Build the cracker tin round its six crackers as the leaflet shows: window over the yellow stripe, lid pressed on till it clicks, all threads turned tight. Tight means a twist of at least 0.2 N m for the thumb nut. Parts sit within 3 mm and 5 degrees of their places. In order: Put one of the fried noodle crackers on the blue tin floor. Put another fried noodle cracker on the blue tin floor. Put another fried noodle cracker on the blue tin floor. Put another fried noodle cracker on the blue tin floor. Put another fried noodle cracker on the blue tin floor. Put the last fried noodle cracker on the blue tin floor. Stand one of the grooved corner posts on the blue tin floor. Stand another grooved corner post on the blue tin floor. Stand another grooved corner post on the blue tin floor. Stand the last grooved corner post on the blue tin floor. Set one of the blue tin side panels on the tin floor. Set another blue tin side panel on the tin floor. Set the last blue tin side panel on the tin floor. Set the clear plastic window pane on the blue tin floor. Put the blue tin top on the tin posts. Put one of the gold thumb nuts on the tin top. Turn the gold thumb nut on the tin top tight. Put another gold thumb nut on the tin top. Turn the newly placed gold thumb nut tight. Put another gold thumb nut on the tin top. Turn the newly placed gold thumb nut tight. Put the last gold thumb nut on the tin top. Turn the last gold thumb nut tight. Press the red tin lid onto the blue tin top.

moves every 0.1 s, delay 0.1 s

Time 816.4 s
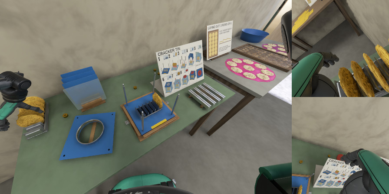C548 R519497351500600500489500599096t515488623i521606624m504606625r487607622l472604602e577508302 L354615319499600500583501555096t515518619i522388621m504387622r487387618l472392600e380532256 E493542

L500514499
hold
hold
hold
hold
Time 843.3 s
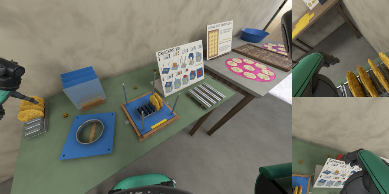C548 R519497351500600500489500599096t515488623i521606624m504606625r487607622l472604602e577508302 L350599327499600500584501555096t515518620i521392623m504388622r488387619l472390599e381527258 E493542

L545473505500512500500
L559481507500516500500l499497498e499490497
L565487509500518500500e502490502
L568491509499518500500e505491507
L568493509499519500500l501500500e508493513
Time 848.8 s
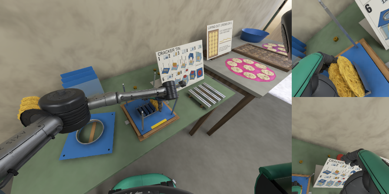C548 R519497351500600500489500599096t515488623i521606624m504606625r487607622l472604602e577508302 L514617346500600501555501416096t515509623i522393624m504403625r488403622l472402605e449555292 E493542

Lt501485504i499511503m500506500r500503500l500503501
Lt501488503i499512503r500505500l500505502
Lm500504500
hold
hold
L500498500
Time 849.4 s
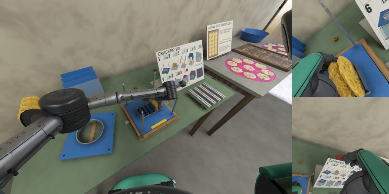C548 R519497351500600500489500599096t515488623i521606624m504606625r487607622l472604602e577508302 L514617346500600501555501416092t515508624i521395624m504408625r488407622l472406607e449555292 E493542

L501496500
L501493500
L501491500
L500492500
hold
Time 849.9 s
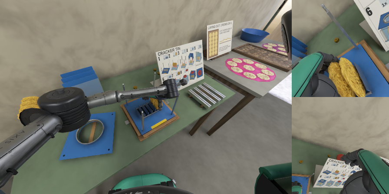C548 R519497351500600500489500599096t515488623i521606624m504606625r487607622l472604602e577508302 L515614346500600501555501416092t515508624i521395624m504408625r488407622l472406607e449554292 E493542

hold
hold
L499502501500499501500
L499505502499497502500
L500508502
L500508501
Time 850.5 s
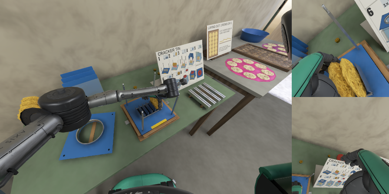C548 R519497351500600500489500599096t515488623i521606624m504606625r487607622l472604602e577508302 L514615347498600500557501418092t515508624i521395624m504408625r488407622l472406607e451555292 E493542

L500506500
hold
hold
hold
hold
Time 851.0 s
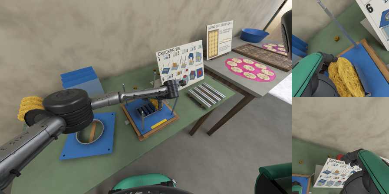C548 R519497351500600500489500599096t515488623i521606624m504606625r487607622l472604602e577508302 L515617347498600500557501418093t515509624i521394624m504408625r488407622l472407607e451555292 E493542

Lt500494502i500505502
Lt500501500i500501500
Li500500499m500499500r500499500l500499500
Lt501499500i500500499m500498500r500498500
Lt501500500i500498499m500497500r500497500l500498499
Lt500501500i500497499m500496500r500496500l500497499
Lt500507497i500491495m500487500r500489500l500492496
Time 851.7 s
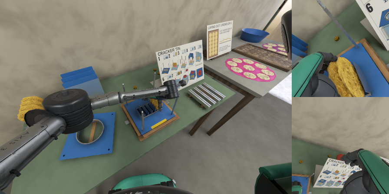C548 R519497351500600500489500599096t515488623i521606624m504606625r487607622l472604602e577508302 L514617347498600500557501418096t515511623i522391622m504405625r488404622l473406607e451555292 E493542

Lt500508496i500490494m500482497r500483497l499487493
Lt500506497i500493496l499485491
Li500498499m500493497l499490493
Li500502502
Li499504503l500499499
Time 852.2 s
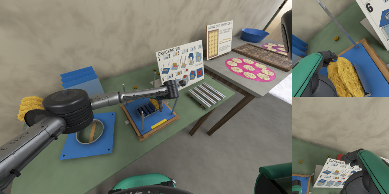C548 R519497351500600500489500599096t515488623i521606624m504606625r487607622l472604602e577508302 L514617347498600500557501418096t515519620i521383618m504388622r488387619l472390598e452556292 E493542

L500494500i500505503
L499486501i500504502
L499470501
L499454501
L500439501e495465509
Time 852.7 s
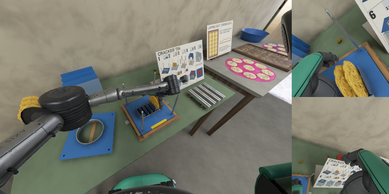C548 R519497351500600500489500599096t515488623i521606624m504606625r487607622l472604602e577508302 L514603347499600500557501418096t515519620i521388621m504388622r488387619l472390598e450552293 E493542

L500432500e496451510
L494431498500498500500e492445508
L482435496499495500500e485447504
L464452495499490500500e474451500
L446477493500485500500e459462495
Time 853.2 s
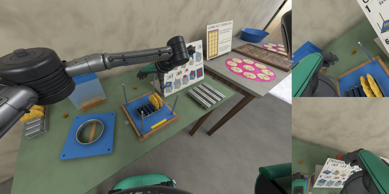C548 R519497351500600500489500599096t515488623i521606624m504606625r487607622l472604602e576508302 L507575347498600500562501422096t515519620i521388621m504388622r488387619l472390598e443527296 E493542

L434499491500482500500e453474492
L429509490500481500500e452477488
L429513491499481500500e453483485
L430514491499481500500e457485483
L430515490499481501500e458491481
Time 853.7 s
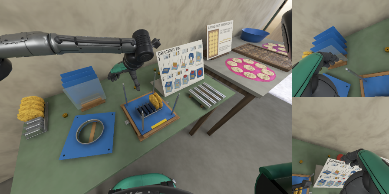C548 R519496351500600500489500599096t515488623i521606624m504606625r487607622l472604602e577508302 L474578342499600501583501445096t515519620i521388621m504388622r488387619l472390598e420516290 E493542

L429514490500480501500e459499480
L429514490500480500500e459505478
L429515491500481500500e461506476
L429514491499481500500
L430513491499481501500
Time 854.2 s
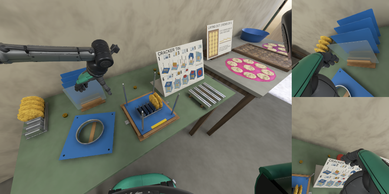C548 R519496351500600500489500599096t515488623i521606624m504606625r487607622l472604602e577508302 L435585338499600500598501479096t515519620i521388621m504388622r488387619l472390598e399517278 E493542

L431513490500481501500
L431514490500481501500e473509473
L430514490500481500500e477507474
L431513490500481500500e480507475
L431514490500481500500e484508479
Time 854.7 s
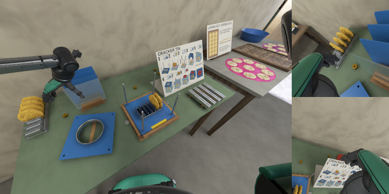C548 R519497351500600500489500599096t515488623i521606624m504606625r487607622l472604602e577508302 L403592334499600500600501508096t515519620i521388621m504388622r488387619l472390598e386522265 E493542

L431514491501481501500e487509482
L431513491501482501500e489508483
L431513490500482501500e492511488
L432512490500482500500
L434513490500482500500
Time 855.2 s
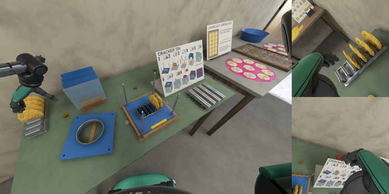C548 R519497351500600500489500599096t515488623i521606624m504606625r487607622l472604602e577508302 L368599329499600499592501539096t515519620i521388621m504388622r488387619l472390598e381527258 E493542

L443510492501484500500
L458508494501488501500
L475504497501493501500
L490501499
hold
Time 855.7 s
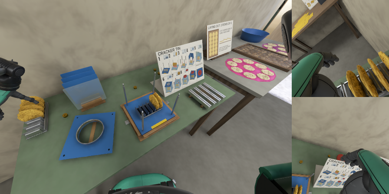C548 R519497351500600500489500599096t515488623i521606624m504606625r487607622l472604602e577508302 L349602326499600500583501555096t515519620i521388621m504388622r488387619l472390598e381530259 E493542

hold
hold
hold
L503486501500501500500
L510473502500502500500e498489496
L527468504500507500500e497485493
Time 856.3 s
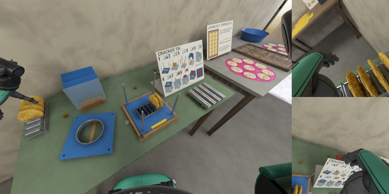C548 R519497351500600500489500599096t515488623i521606624m504606625r487607622l472604602e577508302 L350599327499600500584501555096t515519620i521388621m504388622r488387619l472390598e381528258 E493542

L544473505499512500500e498487495
L558481508499516500500e499492496
L565487510500517500500e502492502
L568492510500518500500e505493508
L568491510500518500500e508492513
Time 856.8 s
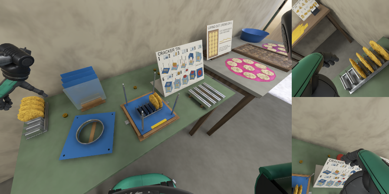C548 R519497351500600500489500599096t515488623i521606624m504606625r487607622l472604602e577508302 L375589330498600501594501534096t515519620i521388621m504388622r488387619l472390598e381523257 E493542

L568493509499518500500
L569493509499518499500
L568492509499518499500
L568492509500518499500e519491524
L567492509500518500500e523489526
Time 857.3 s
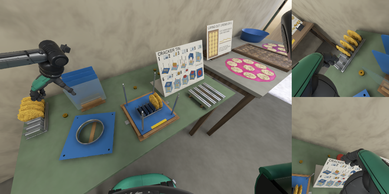C548 R519497351500600500489500599096t515488623i521606624m504606625r487607622l472604602e577508302 L409585334498600500600502503096t515519620i521388621m504388622r488387619l472390598e388520268 E493542

L567491510500518500500e526490527
L568492509500518499500e529495528
L568493509500519499500e530495526
L567492509500519499500e533494525
L567492509500518500500e538494525
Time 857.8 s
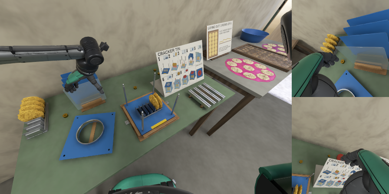C548 R519497351500600500489500599096t515488623i521606624m504606625r487607622l472604602e577508302 L446581339499600501595502468096t515519620i521388621m504388622r488387619l472390598e403516281 E493542

L567491509500518500500e540495523
L567492509500518500500e542496521
L567492509500518499500e543497518
L567493509500518499500e545499516
L567491510500518499500e545498512
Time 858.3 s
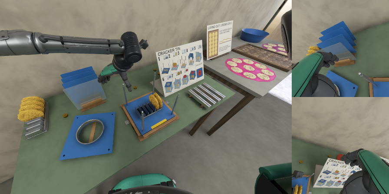C548 R519497351500600500489500599096t515488623i521606624m504606625r487607622l472604602e577508302 L477577343499600500582501443096t515519620i521388621m504388622r488387619l472390598e425514292 E493542

L567493509500518499500e547501510
L566499509501518499500e547502507
L561510508501517500500e543515506
L544530507501512500500e530534506
L526545505500507499500e516547505
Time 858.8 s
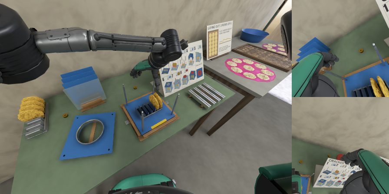C548 R519497351500600500489500599096t515488623i521606624m504606625r487607622l472604602e576508302 L509578347499600500562501421096t515519620i521388621m504388622r488387619l472390598e447520296 E493542

L509545503501503499500e505546503
L501533501e500535501
L498518500e498519500
Le499508500
L499501500500500500500
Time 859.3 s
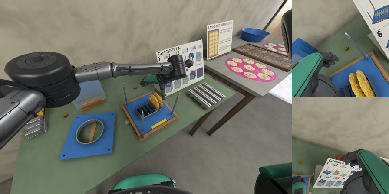C548 R519496351500600500489500599096t515488623i521606624m504606625r487607622l472604602e577508302 L514594348500600501558501419096t515519620i521388621m504388622r488387619l472390598e449535296 E493542

hold
hold
L499510500e499510499
L499520500e499521498
L499529499500501500500e500530496
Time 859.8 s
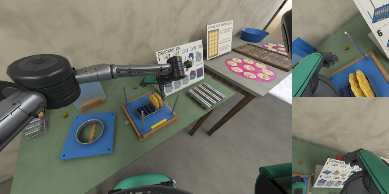C548 R519497351500600500489500599096t515488623i521606624m504606625r487607622l472604602e577508302 L514598348500600501558501419096t515519620i521388621m504388622r488387619l472390598e449539296 E493542

L500531500e501530495
L500532500e502530494
L500532500e503527494
L499527499
L500521500
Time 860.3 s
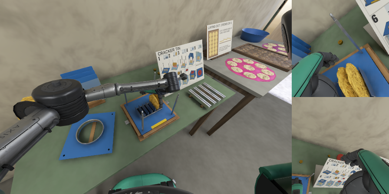C548 R519496351500600500489500599096t515488623i521606624m504606625r487607622l472604602e577508302 L514613348500600501557501418096t515519620i521388621m504388622r488387619l472390598e450552293 E493542

L500512499
hold
L500500500
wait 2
Lt500493503i500506503m500506503r500506503l500506504
Lt500488505i500511505m500511503r500512503l500509506
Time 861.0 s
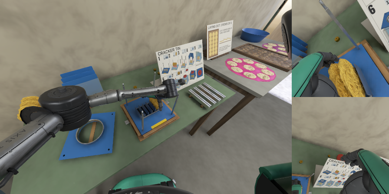C548 R519497351500600500489500599096t515488623i521606624m504606625r487607622l472604602e577508302 L514616348500600501557501418096t515519620i521388621m504388622r488387619l472390598e450553293 E493542

Lt500488504i500512504m500512502r500513502l500510506
Lt500491502i500511502m500510501r500507501l501507504
Lt500503499i500497499r500505500l501505503
Lt500501500i499503502m500500501r500505500l500504502
Lt500496501i499506502m500500501
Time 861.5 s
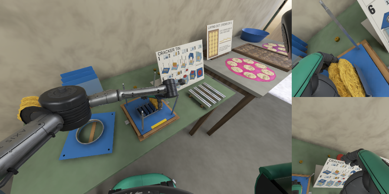C548 R519497351500600500489500599096t515488623i521606624m504606625r487607622l472604602e577508302 L514616348500600501557501418096t515512623i522395624m504403625r488402622l472402606e450553293 E493542

Lt500490503i499511503m500501500
Lt500487503i500510502
Li500507502
Li500506501
hold
hold
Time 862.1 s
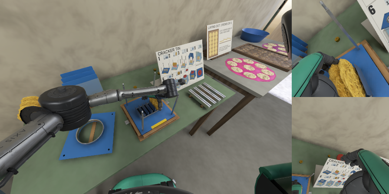C548 R519496351500600500489500599096t515488623i521606624m504606625r487607622l472604602e577508302 L514616348500600501557501418096t514514622i521397625m504403625r488405621l473407608e450553293 E493542

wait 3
L500499500
L500498500
L500497500
L500497500
L500497500
Lt502486503
hold
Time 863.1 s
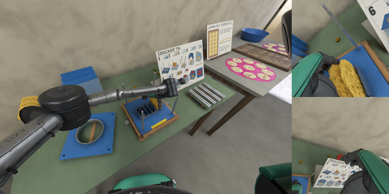C548 R519496351500600500489500599096t515488623i521606624m504606625r487607622l472604602e577508302 L514615348500600501557501418096t514513622i521397625m504403625r488405621l473407608e450553293 E493542

hold
hold
L500500500501501503500
L500501500503502505500
L501502499503502505500e506506497
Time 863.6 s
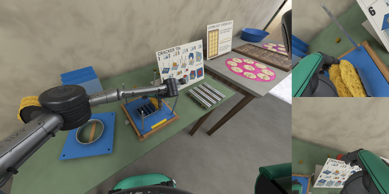C548 R519496351500600500489500599096t515488623i521606624m504606625r487607622l472604602e577508302 L514615348496600503556504417096t515512622i521397625m504403625r488405621l472406608e451553293 E493542

L501503499
L500502499500500501500
hold
L500500500
hold
Lt500487503
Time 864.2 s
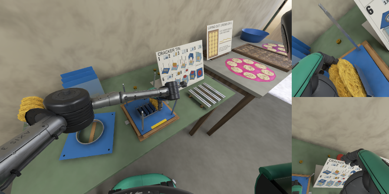C548 R519497351500600500489500599096t515488623i521606624m504606625r487607622l472604602e577508302 L514616348494600504555507417096t515512622i521397625m504403625r488405621l472406607e452555292 E493542

Lt500493502i500503501l500499500
Lt501500500i500499500l500501500
Lt500501500m500499500r500499500l500499500
Lt500502500i500498499m500498500r500498500l500498499
Lt500502500i500498499m500497500r500497500l500498500
Lt500501500i500497499m500496500r500496500l500498499
Lt500503498i500490494m500489498r500489499l500491495
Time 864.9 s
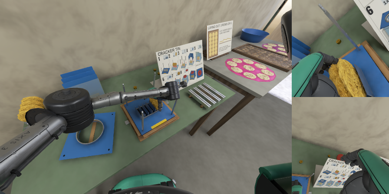C548 R519497351500600500489500599096t515488623i521606624m504606625r487607622l472604602e577508302 L514616348494600504555506417096t515518621i521395624m504401626r488403621l472404607e452555292 E493542

Lt500504497i500485491m500487497r500485497l500486492
Lt500502498i500490493m500490497l499486492
Lt500499500i500498499
Lt500497501i500504503
Li500506504
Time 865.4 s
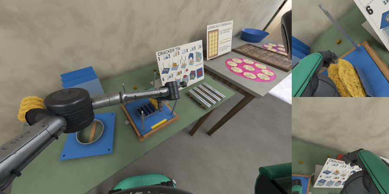C548 R519497351500600500489500599096t515488623i521606624m504606625r487607622l472604602e577508302 L514616348494600504555506417096t515520620i521383618m504388622r488387619l472391599e452555292 E493542

Ll500499499
hold
hold
Ll499497498
hold
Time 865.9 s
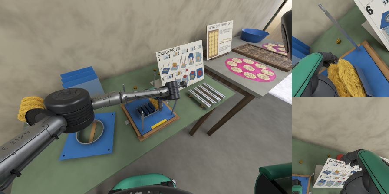C548 R519497351500600500489500599096t515488623i521606624m504606625r487607622l472604602e577508302 L514616348494600504555506417096t515518619i521389621m504387622r488387619l472391599e452555292 E493542

hold
Lt500495503i500505503m500506503r500506503l500509506
Lt500490505i500510505m500512503r500512503l501514509
Lt500489505i500513504m500513503r500513502
Lt500488503i500512502m500511501r500507501l501503502
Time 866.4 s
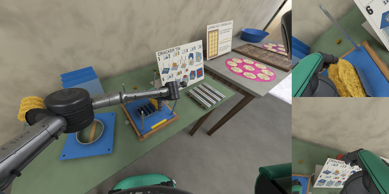C548 R519497351500600500489500599096t515488623i521606624m504606625r487607622l472604602e577508302 L514616348494600504555506417096t515514623i522397625m504400626r488400621l472402606e452555292 E493542

Lt500501500i500498499m500505500r500505500l500501501
Lt500496502i499501501m500499500r500505500l500502501
Lt501491503i499507502m500499500
Lt501488504i499512503
Lt501484504i500512502m500502500
